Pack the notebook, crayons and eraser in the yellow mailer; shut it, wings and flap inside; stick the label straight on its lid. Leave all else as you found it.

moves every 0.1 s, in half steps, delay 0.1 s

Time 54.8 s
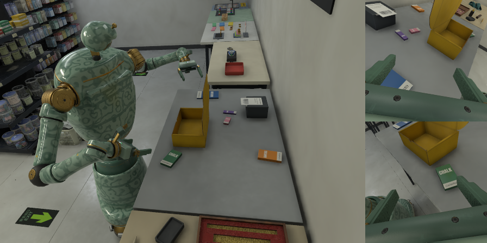C535 R437670454555551566577499436110e342671423 L501664603528542414406495467110e414657650

hold
L499500498
L504502492499502503500
L512504479498504507500e527508497
L520506466500506513500e545512495
L526508453502510516500e559510494
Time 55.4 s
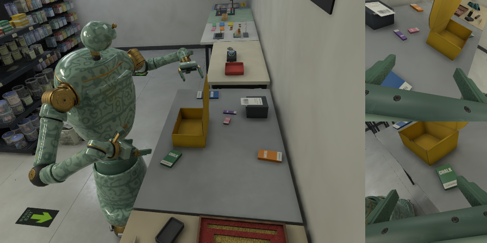C535 R437670454555551566577499436110e342671423 L503665600525542413405491469110e420658649

L529508443503512520500e573508491
L535504437507510525500e585502487
L538500434514510527500e594494484
L539494437521506524500e598480483
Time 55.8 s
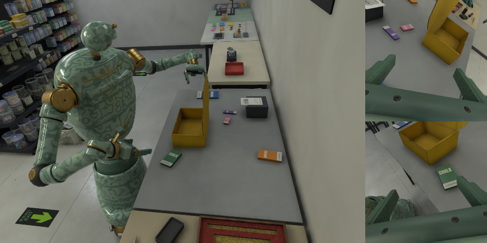C535 R438670454555551566577499436110e342671423 L509666588512547412406478475110e433659648

L545490446528502524500e598468483
R498498501 L547482460533494522500e595452481
L552474478539486520500e587438482
L554466498544476516500e576424486
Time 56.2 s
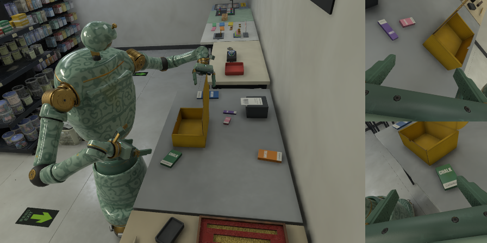C535 R438670454555551566577499436110e342671423 L519665577500564424411465471110e455652644

L554460521544468512500e558420490
L556450544543458508500e544416493
L553440562542450504500e529412498
L548436576538446499500e512416504
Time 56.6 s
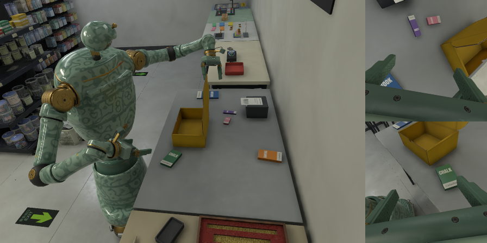C535 R437670454555551566577499436110e342671423 L531656581507586450426471440110e468634642

L539434586532444495500e497420510
L529436589526446495500e486432514
Re500498500 L518442587520450495500e484444510
L510450577515456495500e481458511
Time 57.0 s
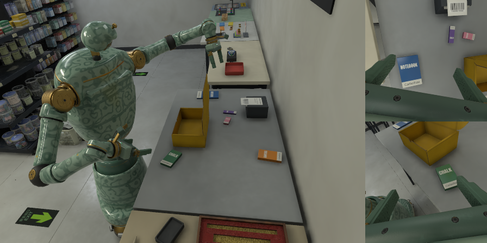C535 R437670454555551566577498436110e342671423 L540640601524595482462492408110e468614644

L504458564511464494500e481466511
L499472547507476495500e487478507
L499484528506486498500e494488502
Le496496501
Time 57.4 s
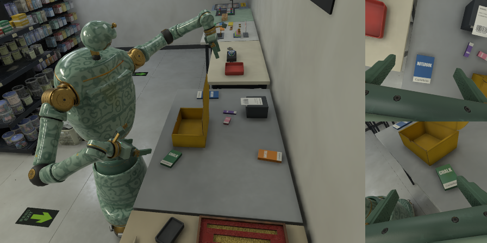C535 R437670454555551566577499436110e342671423 L541632614530595495486499401110e465609645

hold
hold
hold
R500502500
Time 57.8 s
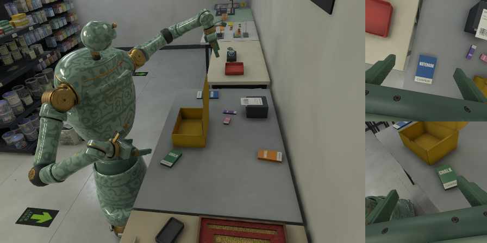C535 R437670454555551566577498436110e342671423 L541632615530595496487500401110e464609645

R500510500e492492484 L502510499e492486501
R500528500e484490467 L502528499e483476500
R501542497e484498465 L501544497e480484498
R501552497501500502500e486506471 L499552498e482492496
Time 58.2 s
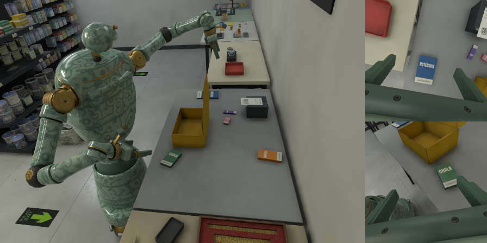C535 R438674454555551566577499436110e339670418 L541637614530595497487501401110e462606645

R500548500e489510476 L499546503500500500500e485496493
R498542501e491514480 L499540503e488500489
R498536501e491512480 L498536501e487500488
R498528501e493510479 L496528501e485496486
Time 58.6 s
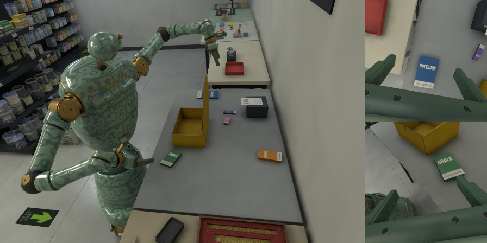C535 R438685454555552566577499436110e337673413 L542647614530595497487501401110e459605643

R496512501499500498500e495502480 L495514504497500499500e484488484
Re496496489 L495500504e488486489
hold
hold
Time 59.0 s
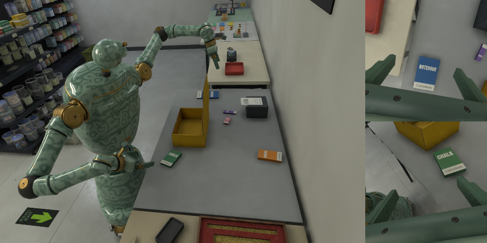C535 R437687454555551566577499436110e337673410 L541649615531595496487500401110e456603641

hold
L481528494
L459552487
L450564486
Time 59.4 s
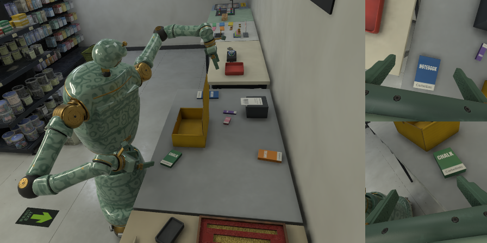C535 R437687454555551566577499436110e337673410 L539652614530595496487500401110e455604642

L446568485
L444572486
L446570485
L451562488
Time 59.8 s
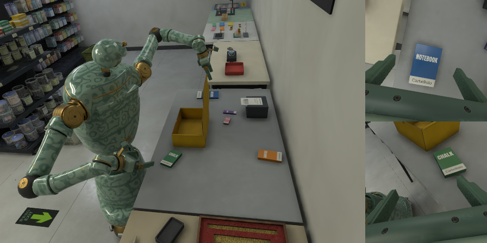C535 R437687454555551566577499436110e337673410 L528667611531595496487500401110e447606646

L460550489
L476528493
hold
hold
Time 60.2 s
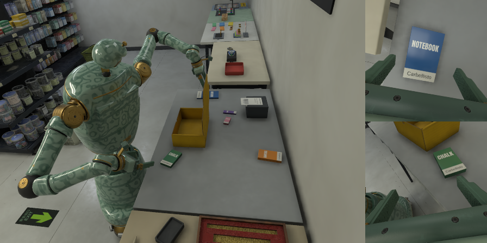C535 R437687454555551566577499436110e337673410 L520678609531595496487500401110e444607647

hold
hold
L508528504
L517558505501498502500
L520574503
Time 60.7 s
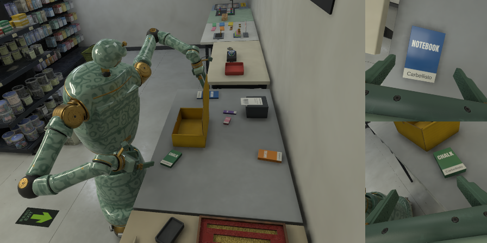C535 R437687454555551566577499436110e337673410 L521683609530595496487500401110e447609647

L515572501e533536503
L506558500499500498500
L503538501
L500518500
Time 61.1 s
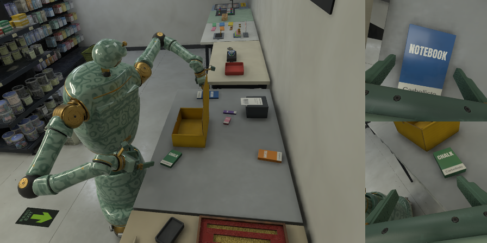C535 R437687454555551566577499436110e337673410 L524697610530595496488500401110e453615648

hold
L500500500
hold
hold
Le496514506
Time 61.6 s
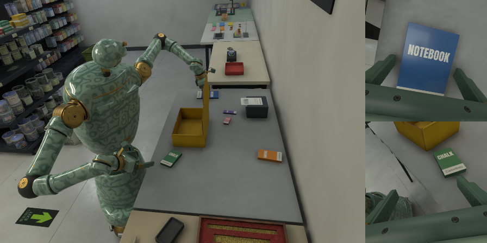C535 R437687454555551566577499436110e337673410 L524699610530595496488500401110e453615648

Le491530512
L500498500e493532511
Le493534511
L500498500e491538512
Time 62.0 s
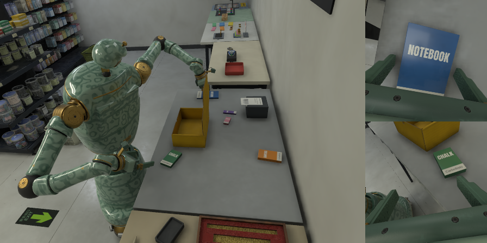C535 R437687454555551566577499436110e337673410 L524699610530595496488500401110e452620649

Le493536509
L500498500e496528506
Le499516503
hold
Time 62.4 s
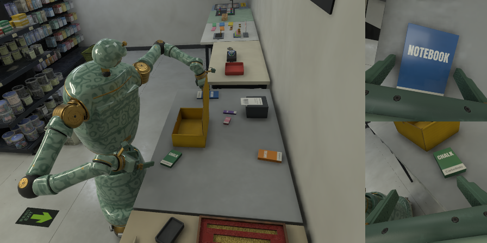C535 R437687454555551566577499436110e337673411 L524698610530595496488500401110e450627651

hold
L498502501502502499477
R503498497500504500500 L498504501
R522492471500520506500 L498502501500500500500
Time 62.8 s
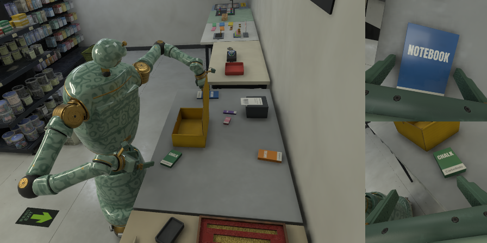C535 R438687454555551566577499436110e337673411 L524699610530595497488501401096e450628652

R542488445503536514500 L498496501
R551486433502546518500 L498468501
R552484431502548518500 L499438498
R549484428502550516500 L489418487500506500500
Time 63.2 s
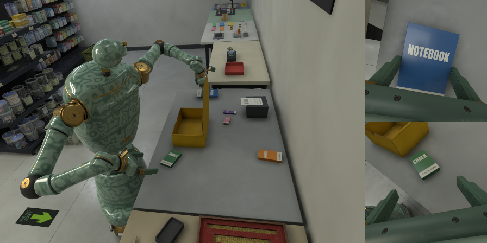C535 R447685442566557549556507417110e340672409 L524694610530595497488500401090e450627652

R551484427502550518500 L479414469500516500500
R551484427500550519500 L462432446500528500500e489496504
R549486428500550519500 L446454426500538500500e498502501
R547486428500550519500 L441466417500542500500e508502497
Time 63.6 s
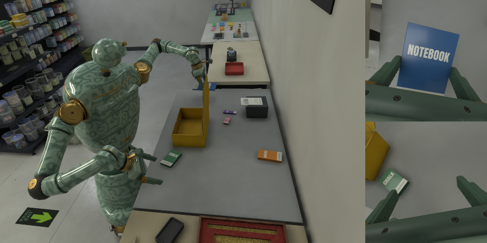C535 R459682424570568521516514402110e353670405 L516677598529595491469501405090e447625652

R547484428500550519500 L440470413500542500500e516504497
R547484428502550518500 L439470411498544501500e527508493
R545484429502548518500 L439472411498544501500e540512488
R543484430500548519500 L442474408498546501500e557518482
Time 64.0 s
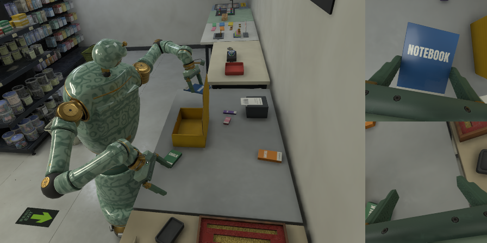C535 R470679408563577497477515404110e369665403 L503671579525595482440501420090e453626650

R544484432500550519500 L447480404498548501500e579526466
R544484432500550519500e574440499 L459488400500550500500
R542484432500550519500e573424504 L466494397500550500500
R541482430500550519500e579422513 L473502393498550501500
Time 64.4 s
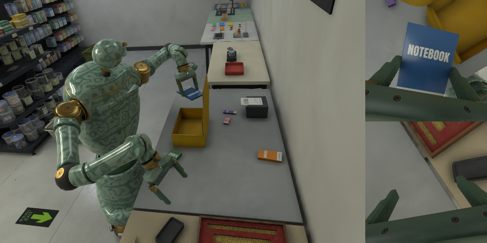C535 R478676395549585480446511417110e382657403 L495668560518595476418501443090e467632644

R540482433500548517500e583424524 L481510392498550501500
R537484436500546517500e587426537 L490516393500550500500
R533482442499542515500e587432550 L494518394500550500500
R518486466499526509500e555460536 L498520397500548500500
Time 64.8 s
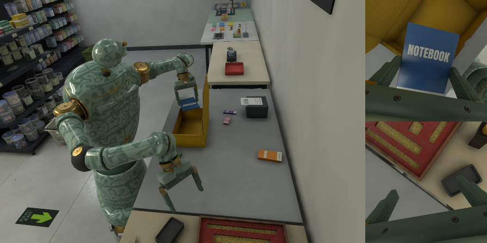C535 R488673379525591466417501444110e405637412 L491672534505596471401500483090e494644617

L499518401497546499500
L499516411497542499500
L499512430500534500500
L499508462500518500500
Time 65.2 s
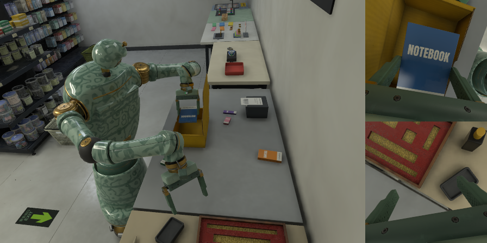C535 R488672378522591464415500448110e407635413 L491676516496595471401500512090e501648601

L500502489497504499500
hold
hold
hold
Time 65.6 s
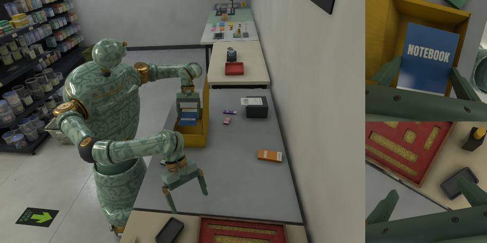C535 R489672378522591464415500447110e407635413 L492676513495595470401500517090e502648596

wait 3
R498498501
hold
hold
L507530502
R498498501 L512562504500498500500
L509578501
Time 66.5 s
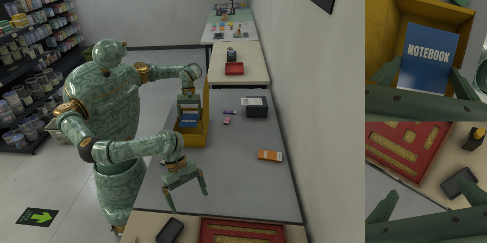C535 R488672378522591464415500447110e407635413 L493681513495595470401500516090e501649597

L503578497
L499564496
L497544499
L498520501
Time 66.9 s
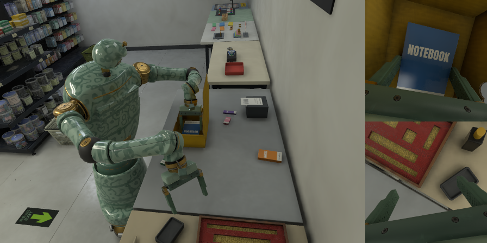C535 R488672378522591464415500447110e407635413 L494697513495595470401500516090e499657599

hold
hold
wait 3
L498496501
hold
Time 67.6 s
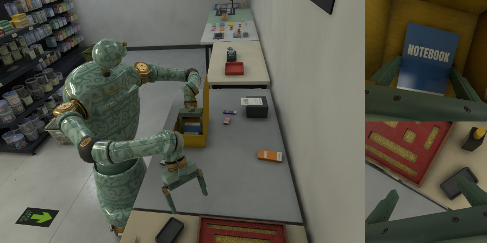C535 R488672378522591464415500447110e407635413 L494698513496595470401500516090e499658599

hold
hold
L498498501500500500513
hold
hold
